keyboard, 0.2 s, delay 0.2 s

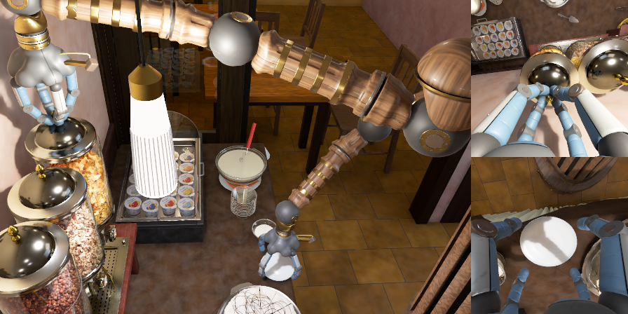R 224 1327 965, 0 100 0, -74 0 -67, 149, tips 0 -85 179, 84 0 179, 0 84 179, -84 0 179. L -394 553 791, -2 100 3, 66 4 -75, 6, tips 0 13 179, 13 0 178, 0 -13 179, -13 0 179. Camera 1372, 3 64 77, 100 -4 0

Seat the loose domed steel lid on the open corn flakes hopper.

L> w1 x6
